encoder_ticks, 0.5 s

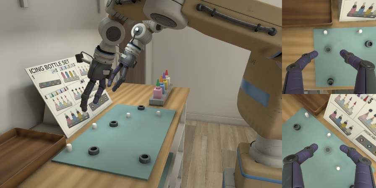R joints 112 3 -117 63 -44 15 -148, 594 -29 183, 42 35 -84, 64 -76 0, 51, tips 0 -34 146, 0 33 147. L joints 113 9 -111 62 -72 11 -126, 574 180 182, 34 0 -94, 0 -100 0, 51, tips 0 34 146, 0 -34 147. Torso joints 457. Base. Camera 226 767 425, 28 -91 -30, -96 -30 0
3327,2080,718,2769,1550,2214,361,51,0,-34,146,0,33,147,3338,2155,788,2754,1227,2168,618,51,0,34,146,0,-34,147,457,0,0,2048

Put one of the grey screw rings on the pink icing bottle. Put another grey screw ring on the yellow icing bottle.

3193,2069,674,2750,1639,2124,337,51,0,-35,146,0,34,147,3211,2183,761,2797,1330,2059,643,51,0,34,146,0,-34,147,457,0,0,2048
